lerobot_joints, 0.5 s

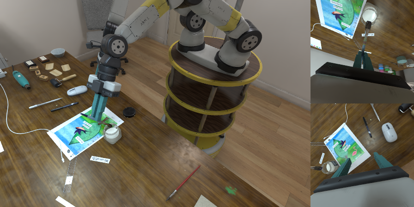R joints 33 40 32 107 -75 27 -102, 686 -264 886, 42 -7 -91, -41 -90 -12, 84. L joints -39 60 -37 68 5 32 34, 841 -30 947, 54 14 -83, -26 97 0, 8. Camera 1031 413 1448, -55 -47 -69, -68 73 5
{"right_j1.pos": 33.3, "right_j2.pos": 39.6, "right_j3.pos": 31.9, "right_j4.pos": 107.4, "right_j5.pos": -75.4, "right_j6.pos": 27.5, "right_j7.pos": -102.3, "right_grip.pos": 76, "left_j1.pos": -38.8, "left_j2.pos": 60.5, "left_j3.pos": -36.8, "left_j4.pos": 67.7, "left_j5.pos": 4.9, "left_j6.pos": 32.2, "left_j7.pos": 34.3, "left_grip.pos": 8}

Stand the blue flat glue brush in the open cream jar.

{"right_j1.pos": 33.4, "right_j2.pos": 39.6, "right_j3.pos": 31.9, "right_j4.pos": 107.4, "right_j5.pos": -75.3, "right_j6.pos": 27.5, "right_j7.pos": -102.4, "right_grip.pos": 76, "left_j1.pos": -39.4, "left_j2.pos": 61.8, "left_j3.pos": -36.7, "left_j4.pos": 70.4, "left_j5.pos": 5.1, "left_j6.pos": 28.8, "left_j7.pos": 35.2, "left_grip.pos": 6}
